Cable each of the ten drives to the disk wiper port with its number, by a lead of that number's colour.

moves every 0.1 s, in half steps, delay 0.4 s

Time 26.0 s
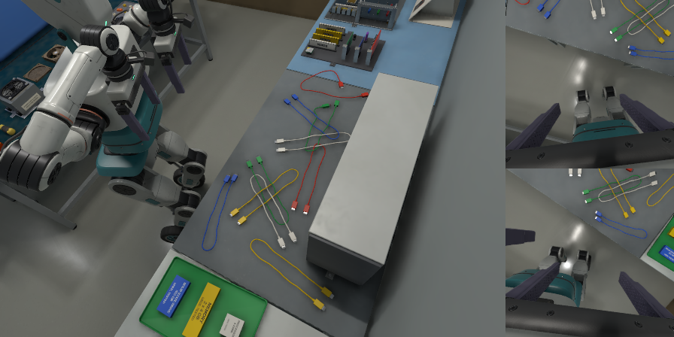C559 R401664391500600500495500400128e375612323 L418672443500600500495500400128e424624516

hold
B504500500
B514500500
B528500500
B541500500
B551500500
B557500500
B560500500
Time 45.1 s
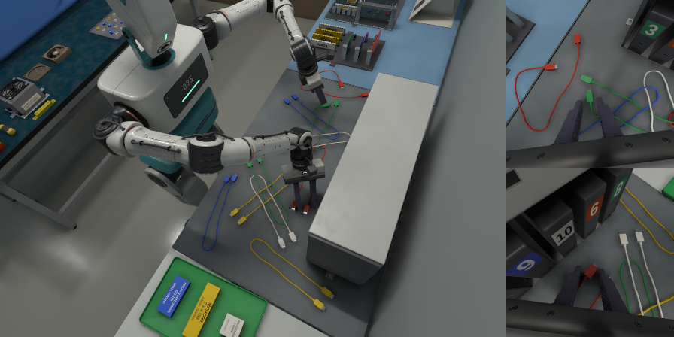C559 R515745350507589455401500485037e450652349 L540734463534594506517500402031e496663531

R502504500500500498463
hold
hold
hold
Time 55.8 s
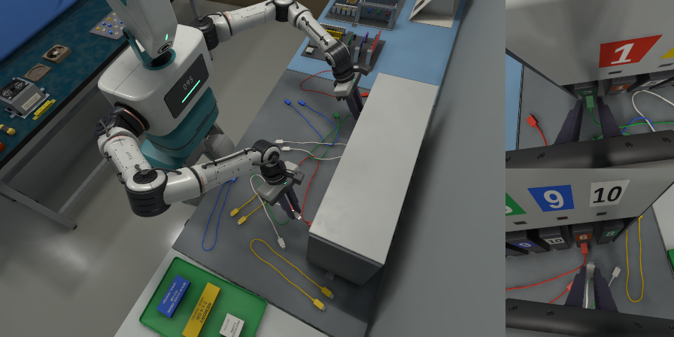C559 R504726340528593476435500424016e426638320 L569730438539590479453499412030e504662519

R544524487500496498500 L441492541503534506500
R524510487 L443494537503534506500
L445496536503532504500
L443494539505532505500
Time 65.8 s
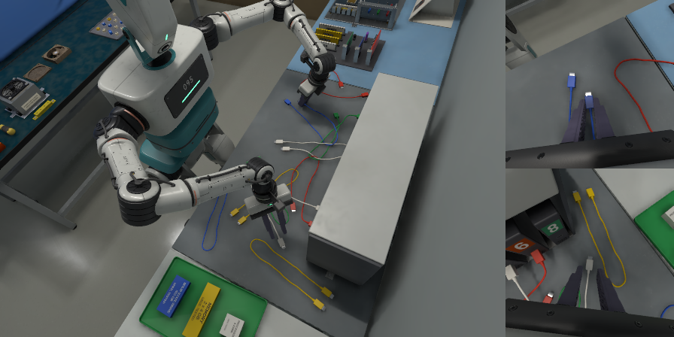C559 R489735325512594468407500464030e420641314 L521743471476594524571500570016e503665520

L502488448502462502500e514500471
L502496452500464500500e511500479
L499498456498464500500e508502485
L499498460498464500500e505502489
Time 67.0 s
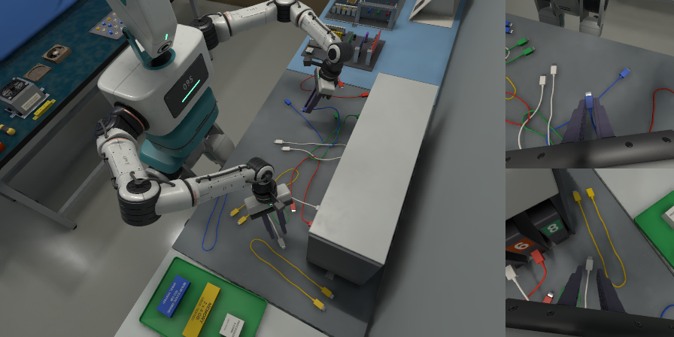C559 R489735325512594468407500464030e420641314 L523728444465594499496500600016e508660510

L501498474498464502500e499502506
L501498474498464502500e497500510
L501498474500464500500e497498508
L499500474500464500500e497498506
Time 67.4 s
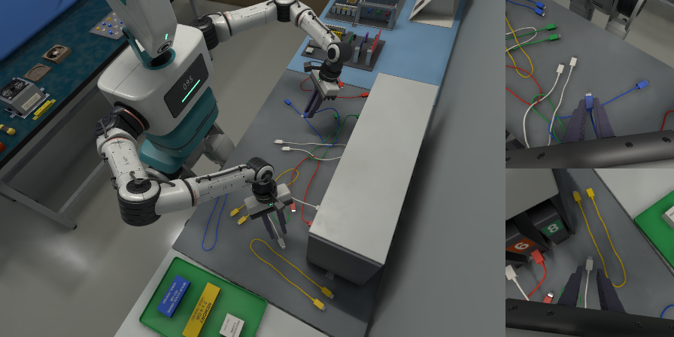C559 R489735325512594468407500464030e420641314 L523728438467594489467500595016e507661511

L501500474500464500500
L501498476500462500500
L501498476500462500500
L501500474498464500500
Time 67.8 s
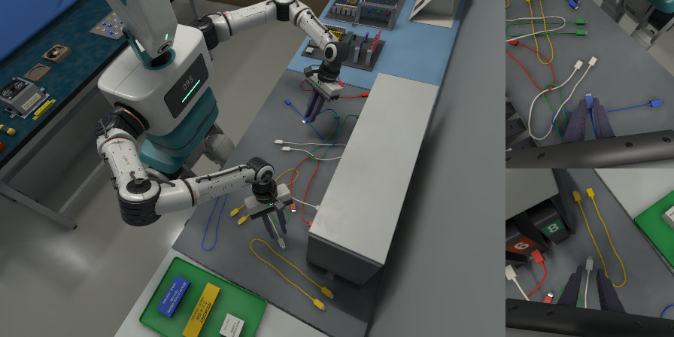C559 R489735325512594468407500464030e420641314 L523728432471593479442500582016e507660512

L501500474498464500500
L499498476500464502500
L499498476500464502500
L499500474500464500500e500492498
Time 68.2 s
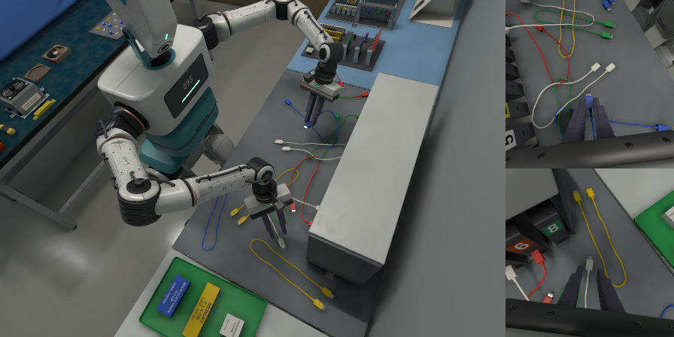C559 R489735325512594468407500464030e420641314 L523727427477593473424500565016e506660513

L501500474500464500500e503490494
L501498474498462500500e503492492
L501500474498462500500e503494490
L501500474500464500500e506496485
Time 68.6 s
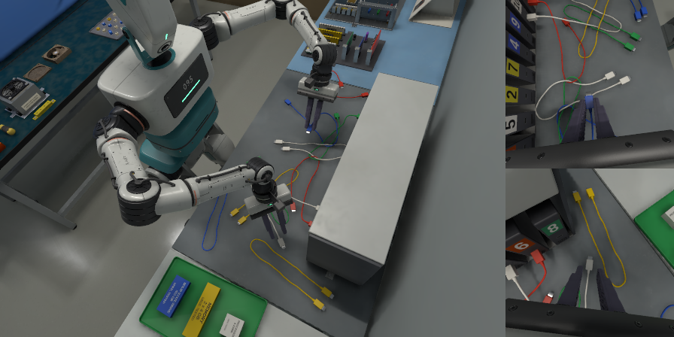C559 R489735325512594468407500464030e420641314 L523727421486593466407500538016e506660514

L501498472500464500500e506490481
L501498472498462500500e507492479
L499498472498462500500e507494477
L500498470500464500500
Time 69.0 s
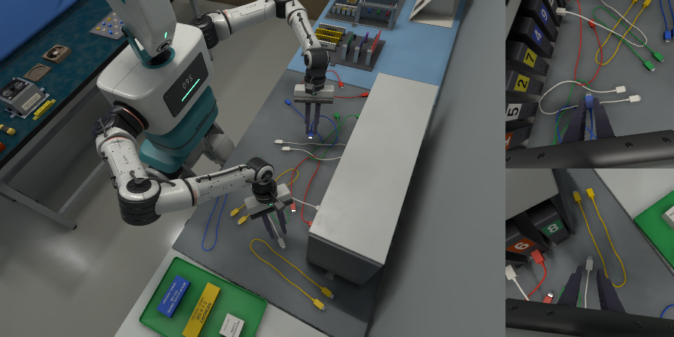C559 R489735325512594468407500464030e420641314 L523727416495593463401500513016e507658513

L502498470500464500500
L502498468500462500500
L500500466500462500500
L500500464498464500500
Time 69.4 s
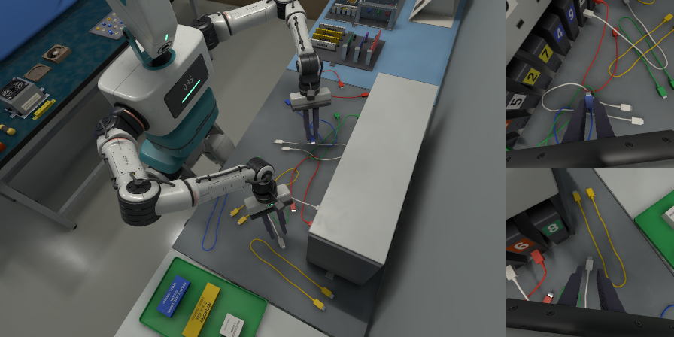C559 R489735325512594468407500464030e420641314 L523727408507593463402500482016e509656506

L501498460498464500500
L501498458500462500500
L502498454500462500500
L500498448498464500500
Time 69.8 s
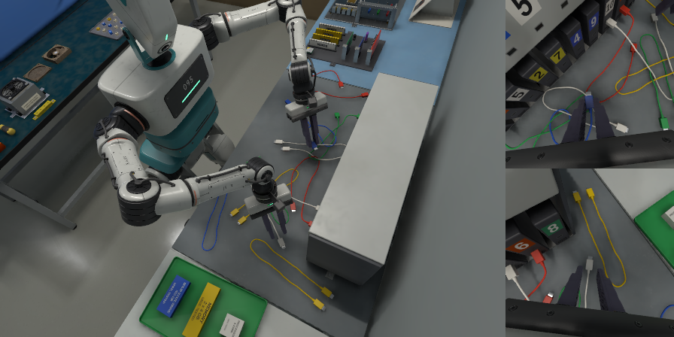C559 R489735325512594468407500464030e420641314 L523727401517593467411500455016e511655497

L503500440498464500500e496492417
L508506436500464498500
L522524436500464498500
L537540444498466500500
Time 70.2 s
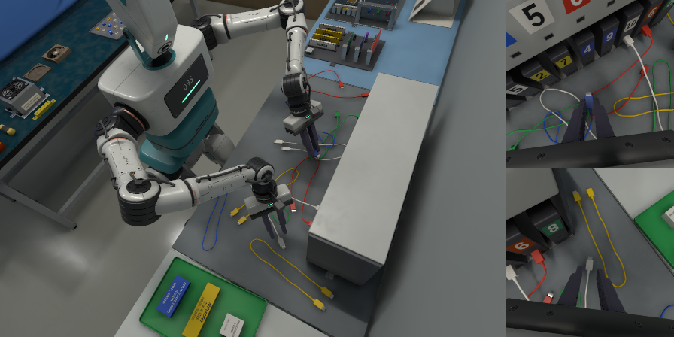C559 R489735325512594468407500464030e420641314 L524726393525593472425500434016e512654486

L543536461498480500500
L539524475
L526510489
L508502497
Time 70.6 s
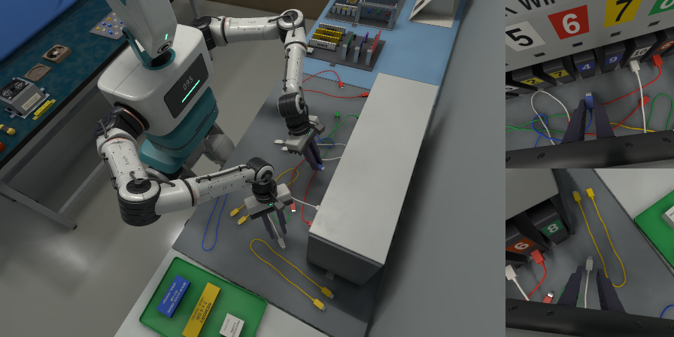C559 R489735325512594468407500464030e420641314 L527730377532593481449500414016e509657462

hold
hold
R503522490 L502502498
R508544481500498500500 L503504494
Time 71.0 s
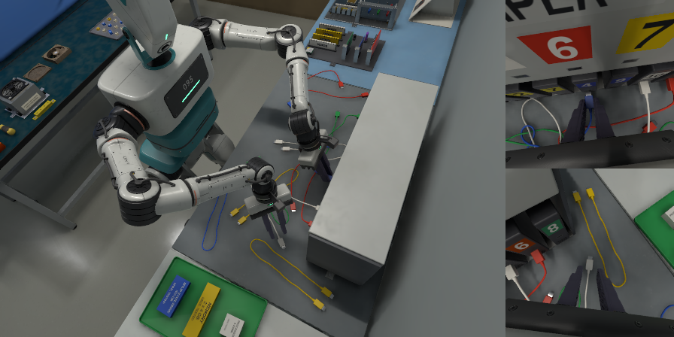C559 R489735325512594468407500464030e420641314 L534734372534593482454500411016e508660458

R506546483500496500500 L503504494
R503532490 L504500497
R502520496 L506498497
R502514498 L509500495
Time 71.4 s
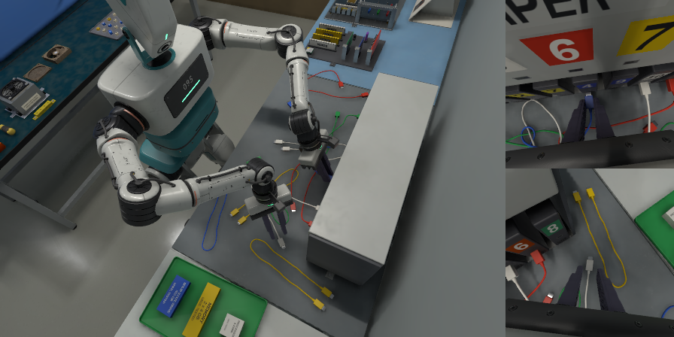C559 R489738323512594468407500464030e420644314 L534735372534592482454500411016e507660458

R500508498 L513502494
R500506500500500500470 L519502490498500498500
L526502487497500496500
L530502484495500493500
